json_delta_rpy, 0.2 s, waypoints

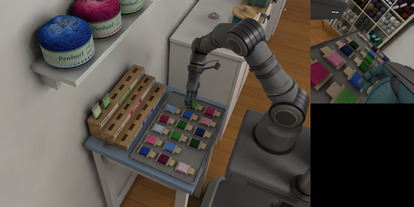R 388 -86 44, -8 4 -100, 4 100 4, 43, tips 12 11 104, 18 67 105, 3 67 105. Base. Camera 184 726 922, 28 -61 -74, -91 -42 0

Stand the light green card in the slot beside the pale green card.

{"arm": {"position": {"x": -3.0, "y": -3.5, "z": -5.1}, "rotation": {"roll": -0.1, "pitch": 2.4, "yaw": 0.2}, "thumb": {"thumb_x": 0.1, "thumb_y": -0.2, "thumb_z": 0.0}, "index": {"index_x": 0.0, "index_y": 0.2, "index_z": 0.0}, "middle": {"middle_x": 0.0, "middle_y": -0.3, "middle_z": 0.0}}, "base": {"forward": 0.0, "left": -0.1, "turn_left": 0.0}}
